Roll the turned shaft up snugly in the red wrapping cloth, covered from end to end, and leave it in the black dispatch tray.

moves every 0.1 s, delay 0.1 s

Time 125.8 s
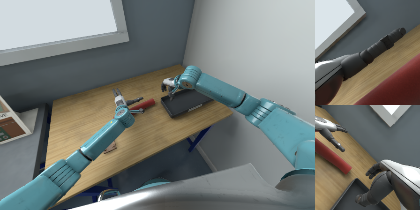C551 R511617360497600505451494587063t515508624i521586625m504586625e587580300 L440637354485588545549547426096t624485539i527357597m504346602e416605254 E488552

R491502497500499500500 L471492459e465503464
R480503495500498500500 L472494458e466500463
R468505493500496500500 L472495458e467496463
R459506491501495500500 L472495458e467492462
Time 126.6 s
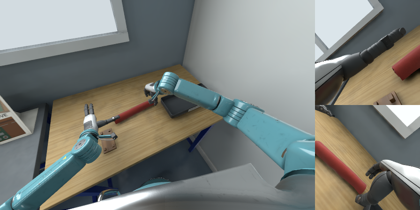C551 R482622353496600505442493581063t515508624i521586625m504586625e566585304 L417631318485588545549547426096t623485539i527357597m504346602e388599222 E488552

R456511489500497500500 L484497475
R462511491500498500500 L489498484
R471510493 L494500492
R480507495 L498500497
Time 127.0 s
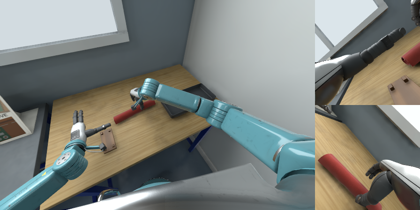C551 R466627349496600505439493579063t515508624i521586625m504586625e552586304 L411630310485588545549547426096t623485539i527357597m504346602e383593215 E488552

R490504497
hold
hold
hold
hold
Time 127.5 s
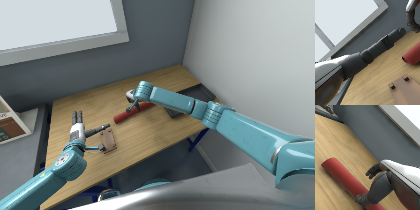C551 R463628349496600505439493579063t515508624i521586625m504586625e549587304 L411630310484588545549547426096t623485539i527357597m504346602e383593215 E488552

R499507499500501500500t500504500i500496500m500497500
R498515498500502500500t500506500i500494500m500495500
R498520497499503500500m500495500
R498521497499503499500t500505500i500495500m500495500
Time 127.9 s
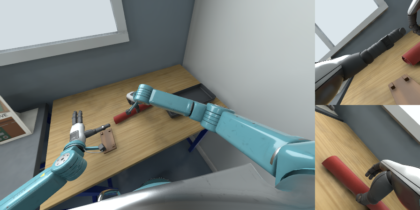C551 R462633348496600505441494581054t515513624i521581625m504582625e548589302 L411630310484588545549547426096t623485539i527357597m504346602e383593215 E488552

R498519497499503499500t500504500i500495500m500495500
R498514498500503500500t500504500m500495500
R499508498t500504500i500495500m500495500
Rt500504500i500496500m500495500
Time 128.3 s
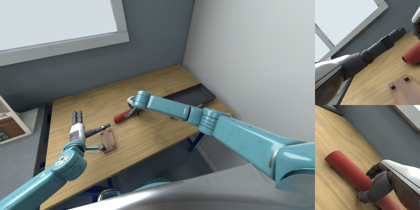C551 R462639347497600504444494583044t515517624i521576625m504576625e546591300 L411630310484588545549547426096t623485539i527357597m504346602e383593215 E488552

Ri500496500m500495500
Rt500504500i500496500m500495500
Rt500504500i500496500m500495500
Ri500496500m500495500
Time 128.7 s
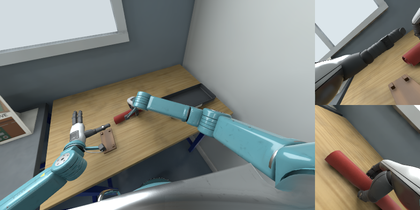C551 R462639347497600504444495583035t515520624i521571625m504570625e546591300 L411630310484588545549547426096t623485539i527357597m504346602e383593215 E488552

Rt500504500i500496500m500495500
Rt500504500i500496500m500495500
Rt500504500i500496500m500495500
Rt500505500i500496500m500494500
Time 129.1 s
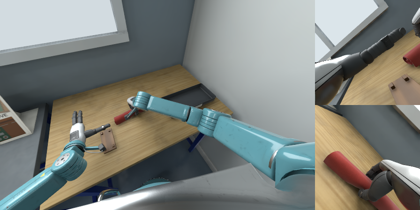C551 R462639347497600505444494583030t516522624i521567625m504566626e546591300 L411630310484588545549547426096t623485539i527357597m504346602e383593215 E488552

Ri500496500m500494499
R500501500t500501500i500495500m500498499
Ri500494500
R500501500i500493500
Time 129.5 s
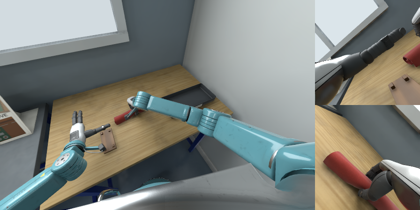C551 R462639347497600505444494583029t515521625i521565626m504565626e546591300 L411630310484588545549547426096t623485539i527357597m504346602e383593215 E488552

Rt500503499i500497499
Rt500515497i499490497m500494498
Rt502526493i499484494m500491497
Rt503533490i499479492m500489496
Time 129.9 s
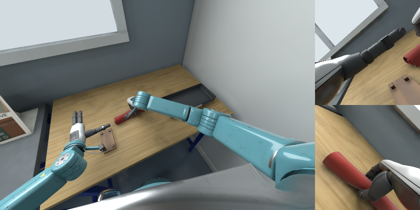C551 R462639347497600504444495583027t515522625i521564626m504564625e546591300 L411630310484588545549547426096t623485539i527357597m504346602e383593215 E488552

hold
hold
hold
Rt503533489
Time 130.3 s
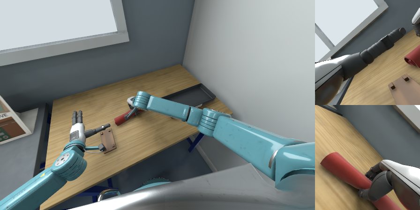C551 R462639347497600504444495583026t515522625i523563626m504564626e546591300 L411630310484588545549547426096t623485539i527357597m504346602e383593215 E488552

Rm501489495
R500497500
R500487501i497480492
R502475502
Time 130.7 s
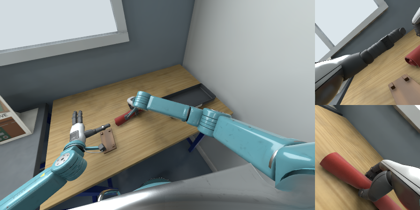C552 R462637347497600504444495583026t515523625i523563626m505564625e546591300 L411630310484588545549547426096t623485539i527357597m504346602e383593214 E488552

R506467502
R515464504e515487512
R527464509500501500500m500489496e525486513
R539470513499502500500
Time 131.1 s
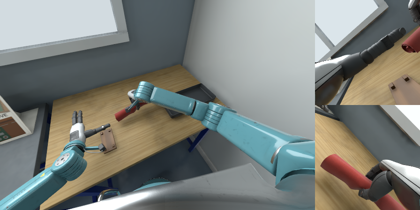C551 R468623349497600505445494583026t514523625i520563626m505564625e553586304 L411630310484588545549547426096t623485539i527357597m504346602e383593215 E488552

R547482515499502500500
R551493515500502500500 L500500500
R553499515500503499500
R553499516500503499500i500479492
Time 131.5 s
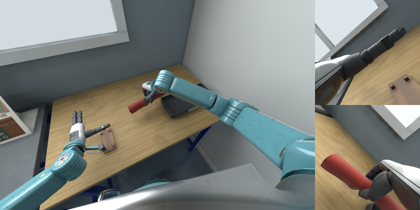C551 R490618355497600505448494585026t514523625i520563626m504564625e570584304 L411630310484588545549547426096t623485539i527357597m504346602e383593214 E488552

R553499517500503500500e540490493
R553499517499503500500
R553499517499503500500
R552500516500503500500
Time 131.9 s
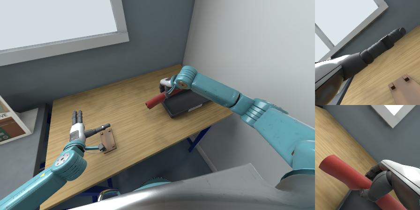C551 R512619363497600504451495587026t514523625i522563626m504564626e587580300 L411630310484588545549547426096t623485539i527357597m504346602e383593214 E488552

R552501516
R551502516500502499500
R548504515
R542505512500502500500
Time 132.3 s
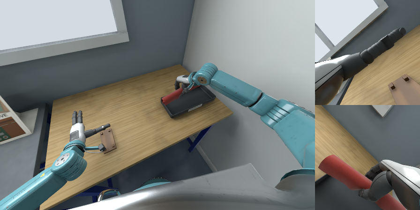C551 R534620369498600505453495588026t514523625i522563626m504564626e598576295 L411630310484588545549547426096t623485539i527357597m504346602e383593214 E488552

R531505509
R519502506
R508500503
hold
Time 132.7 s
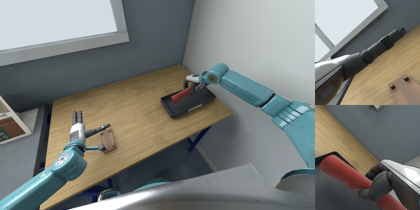C552 R543621372498600505455495589026t514523625i522563626m504564626e602574293 L411630310484588545549547426096t623485539i527357597m504346602e383593214 E488552

hold
hold
hold
R498509498
R497518496500501500500
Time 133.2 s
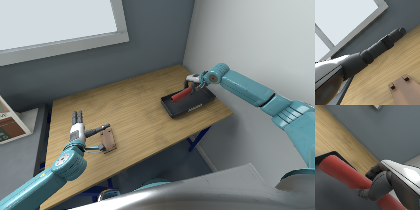C551 R543623372498600505455494589026t514523625i522563626m504564626e602575292 L411630310484588545549547426096t623485539i527357597m504346602e383593215 E488552

R498523495500502500500e498507497
R500522494500502500500e500506496
R502520491e502506493
R504516489e505504492
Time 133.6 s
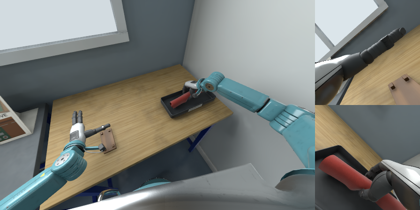C552 R543633369498600505457495590026t514523625i522563626m504564626e601578290 L411630310484588545549547426096t623485539i527357597m504346602e383593214 E488552

R505512489
R505509490
R505506491
R504505492
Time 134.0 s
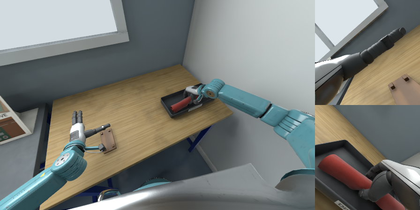C552 R545637365498600505457495590026t514523624i522563626m504564626e604579287 L411630310484588545549547426096t623485539i527357597m504346602e383593214 E488552

R503503495m500488495
R501501498
hold
hold
hold
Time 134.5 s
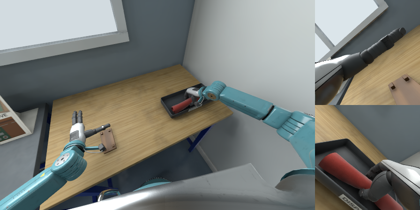C551 R546638364498600505457495590025t514523624i522563626m504564626e605579286 L411630310484588545549547426096t623485539i527357597m504346602e383593215 E488552

R500499500
hold
hold
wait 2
R500500500t503529491i498482493m500490496
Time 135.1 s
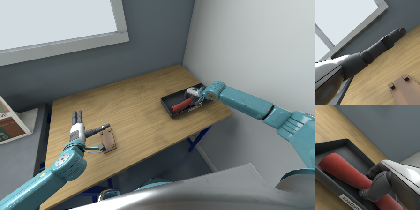C551 R546638364498600505457495590026t514523624i522563626m504564626e605579286 L411630310484588545549547426096t623485539i527357597m504346602e383593215 E488552

Rt502516496i499494497m500498498
Rt501500499i499508499m500508499
Rt501494500i500512500m500511500
Rt501493500i500512500m500511500
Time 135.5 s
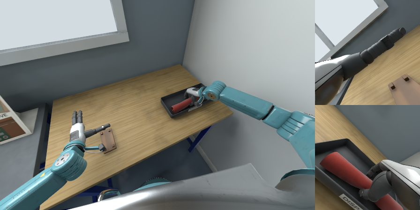C551 R546638364498600505457495590032t515523624i521570625m504571625e605579286 L411630310484588545549547426096t623485539i527357597m504346602e383593215 E488552

Rt501493500m500506500
Rt500498500i500503500m500502500
Ri500499500
R500496500m500499500
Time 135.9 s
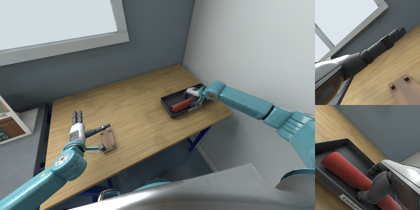C551 R546638364498600505457495590045t515517624i521577625m504577625e605579286 L411630310484588545549547426096t623485539i527357597m504346602e383593215 E488552

R500489500
R501481499
R501476499
R502472498499500499500
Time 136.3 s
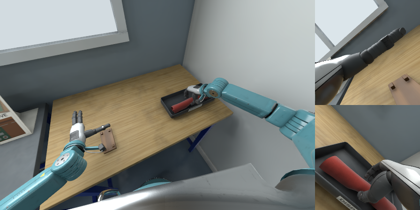C551 R546631364498600505457495590043t515518624i521576625m504576625e607576286 L411630310484588545549547426096t623485539i527357597m504346602e383593215 E488552

R503469495497500499500
R504467493496500498500
R505467491495500498500
R505472491495500498500
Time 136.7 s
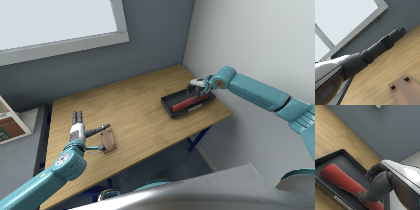C551 R548617361500600500457500590043t515518624i521576625m504576625e609570287 L411630310484588545549547426096t623485539i527357597m504346602e383593215 E488552

R504479493496500498500
R502487496497500499500
hold
hold
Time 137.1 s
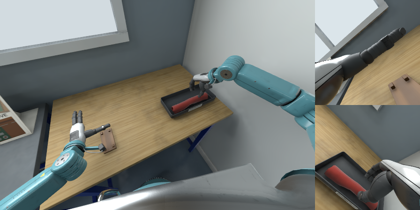C551 R549611358502600496457505590043t515518624i521576625m504576625e610567288 L411630310484588545549547426096t623485539i527357597m504346602e383593215 E488552

hold
hold
hold
hold
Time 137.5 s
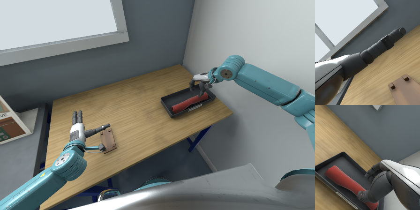C551 R549611358502600496457505590043t515518624i521576625m504576625e610567288 L411630310484588545549547426096t623485539i527357597m504346602e383593215 E488552

hold
hold
hold
hold
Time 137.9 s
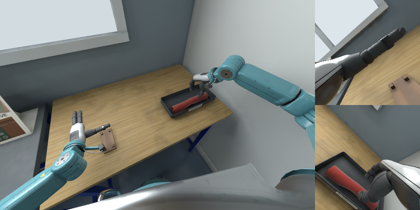C551 R549611358502600496457505590043t515518624i521576625m504576625e610567288 L411630310484588545549547426096t623485539i527357597m504346602e383593215 E488552

hold
hold
hold
hold
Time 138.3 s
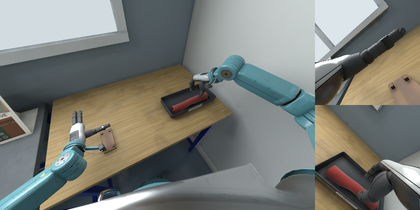C551 R549611358502600496457505590043t515518624i521576625m504576625e610567288 L411630310484588545549547426096t623485539i527357597m504346602e383593215 E488552

done
